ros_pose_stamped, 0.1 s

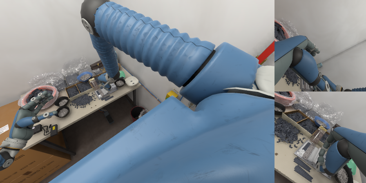R 783 -205 75, 7 0 -100, 99 13 7, 0, tips 29 61 176, 33 89 179, 11 71 108, -19 67 96. L 682 175 290, 8 -99 13, -100 -8 -3, 154, tips 26 17 196, 37 -167 199, 7 -168 200, -22 -169 194. Camera 86 -44 817, 51 -39 -77, -60 -80 1
right_pose: {position: {x: 0.7830, y: -0.2053, z: 0.0755}, orientation: {x: 0.659, y: 0.752, z: 0.026, w: 0.027}}
right_gripper: {position: 0.0000}
right_thumb: {thumb_x: 0.0295, thumb_y: 0.0611, thumb_z: 0.1761}
right_index: {index_x: 0.0330, index_y: 0.0888, index_z: 0.1790}
right_middle: {middle_x: 0.0110, middle_y: 0.0708, middle_z: 0.1079}
right_ring: {ring_x: -0.0185, ring_y: 0.0666, ring_z: 0.0960}
left_pose: {position: {x: 0.6824, y: 0.1752, z: 0.2898}, orientation: {x: 0.478, y: -0.455, z: 0.558, w: 0.503}}
left_gripper: {position: 0.1536}
left_thumb: {thumb_x: 0.0264, thumb_y: 0.0173, thumb_z: 0.1964}
left_index: {index_x: 0.0371, index_y: -0.1670, index_z: 0.1985}
left_middle: {middle_x: 0.0070, middle_y: -0.1676, middle_z: 0.1996}
left_ring: {ring_x: -0.0221, ring_y: -0.1686, ring_z: 0.1936}

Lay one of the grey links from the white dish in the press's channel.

right_pose: {position: {x: 0.7844, y: -0.1701, z: 0.0674}, orientation: {x: 0.657, y: 0.753, z: 0.030, w: 0.025}}
right_gripper: {position: 0.0001}
right_thumb: {thumb_x: 0.0296, thumb_y: 0.0634, thumb_z: 0.1747}
right_index: {index_x: 0.0334, index_y: 0.0854, index_z: 0.1771}
right_middle: {middle_x: 0.0110, middle_y: 0.0709, middle_z: 0.1079}
right_ring: {ring_x: -0.0186, ring_y: 0.0665, ring_z: 0.0953}
left_pose: {position: {x: 0.6823, y: 0.1752, z: 0.2895}, orientation: {x: 0.478, y: -0.456, z: 0.558, w: 0.502}}
